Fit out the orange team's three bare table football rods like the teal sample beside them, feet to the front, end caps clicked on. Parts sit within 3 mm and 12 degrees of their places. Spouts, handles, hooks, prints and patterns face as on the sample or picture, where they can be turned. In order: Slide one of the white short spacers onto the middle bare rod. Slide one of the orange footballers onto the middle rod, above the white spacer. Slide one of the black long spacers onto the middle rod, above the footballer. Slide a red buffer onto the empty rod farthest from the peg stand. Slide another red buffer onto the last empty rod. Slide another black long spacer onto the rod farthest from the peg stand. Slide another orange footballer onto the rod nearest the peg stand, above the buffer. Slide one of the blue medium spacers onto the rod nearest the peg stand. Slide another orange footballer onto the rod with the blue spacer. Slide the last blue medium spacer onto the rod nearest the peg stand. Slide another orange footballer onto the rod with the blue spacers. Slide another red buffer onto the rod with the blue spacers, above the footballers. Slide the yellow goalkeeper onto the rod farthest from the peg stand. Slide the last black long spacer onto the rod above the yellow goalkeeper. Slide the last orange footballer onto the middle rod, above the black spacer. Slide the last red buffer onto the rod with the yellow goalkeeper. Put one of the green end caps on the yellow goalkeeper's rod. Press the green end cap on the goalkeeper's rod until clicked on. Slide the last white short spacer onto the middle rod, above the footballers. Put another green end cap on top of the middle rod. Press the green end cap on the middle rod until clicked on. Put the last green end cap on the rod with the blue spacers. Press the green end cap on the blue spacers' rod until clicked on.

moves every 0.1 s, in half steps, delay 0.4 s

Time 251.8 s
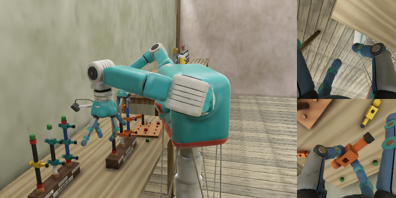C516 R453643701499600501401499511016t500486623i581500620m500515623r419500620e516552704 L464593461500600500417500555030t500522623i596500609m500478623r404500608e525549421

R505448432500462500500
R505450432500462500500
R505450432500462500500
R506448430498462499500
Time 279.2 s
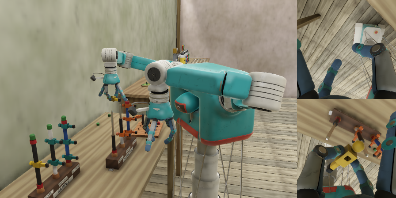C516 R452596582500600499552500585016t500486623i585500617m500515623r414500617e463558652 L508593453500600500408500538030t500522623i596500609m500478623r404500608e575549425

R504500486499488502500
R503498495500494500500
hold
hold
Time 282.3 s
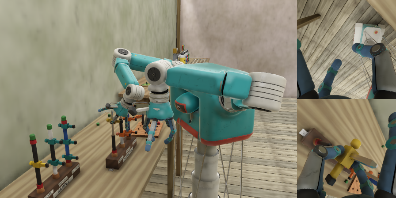C516 R453624573443574535527477593017t500486623i583500618m500516623r415500617e463552616 L508593452500600501408500538030t500522623i596500609m500478623r404500608e575549425

R502536501
R501520503
hold
R502498501
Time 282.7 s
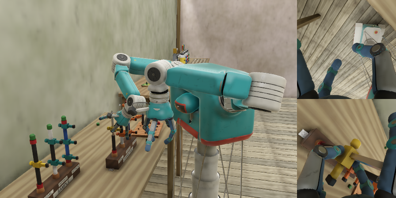C516 R453635573443574535527476593017t500486623i583500618m500516623r415500617e462559613 L508593453500600501408500538030t500522623i596500609m500478623r404500608e575549425

hold
Rt500502499m500494497r497500498
R502500501t500501500m500498499r499500499
Rt500499500m500501500r501500500
R502498501t500498500m500502500r501500501
R500490500t500497500m500503500r502500502
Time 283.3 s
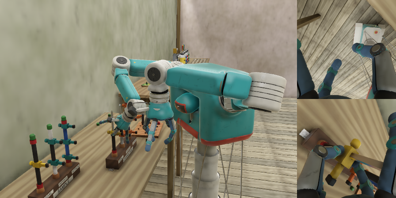C516 R453638573443574535527477593017t500486623i583500618m500516623r415500617e462561612 L508593453500600500408500538030t500522623i596500609m500478623r404500608e575549425

R500466500t500496500m500504500
R502442501498500499500t500494500i506500496m500505500r495500496
R502416501495502493500i509500494r495500496
R499398502490504485500i510500493r490500492
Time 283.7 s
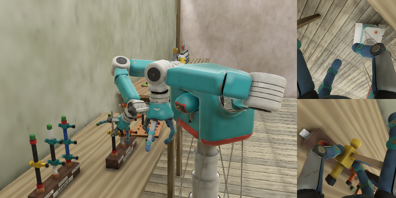C516 R453638573443574535527476593021t500484623i583500618m500518624r414500617e462561612 L508593453500600500408500538030t500522623i596500609m500478623r404500608e575549425

R499404502485506478500i507500495r490500493
R499420502481506473500t500499500i505500496r493500494
R496434502479506472500i503500497r496500497
R495438504479508472500i502500498r495500496
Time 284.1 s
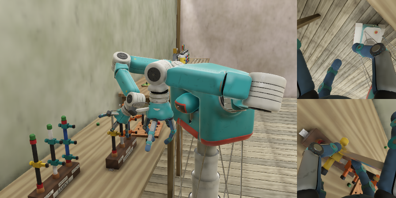C516 R453625573446577534527478594031t500478623i589500614m500523623r415500617e463551619 L508593453500600501408500538030t500522623i596500609m500478623r404500608e575549425

R499434509481514473500
R503430518484520477500
R510448545489528487500e515478557
R517470577494534494500e519482574
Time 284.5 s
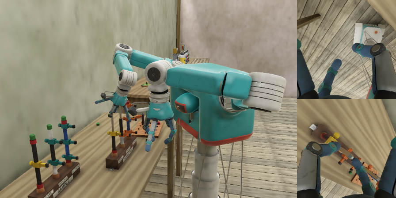C516 R453609573464590524528486595033t500477623i595500609m500523624r407500611e464545632 L508593453500600501408500538030t500522623i596500609m500478623r404500608e575549425

R524486597496538495500e525488591
R526494606496538495500
R528498607497538498500
R526498606497536498500
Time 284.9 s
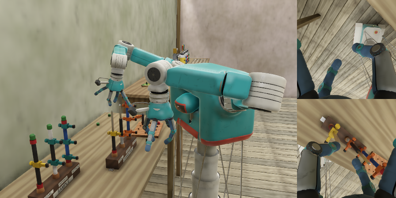C516 R454597580481596518542492590033t500477623i596500609m500523624r404500609e467541645 L508593452500600501408500538030t500522623i596500609m500478623r404500608e575549425

R526498606495536497500
R526498606495536497500
R526498606497536498500
R526498606497538498500
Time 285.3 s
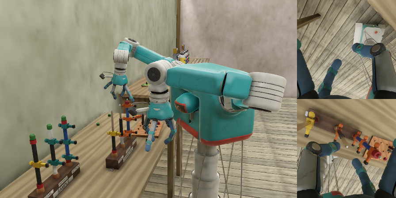C516 R460596602488597519565493576033t500477623i596500609m500523624r404500609e475541667 L508593453500600501408500538030t500522623i596500609m500478623r404500608e575549425

R526498606495536497500
R526500606495536497500
R527508604496538500500
R527520601496538500500
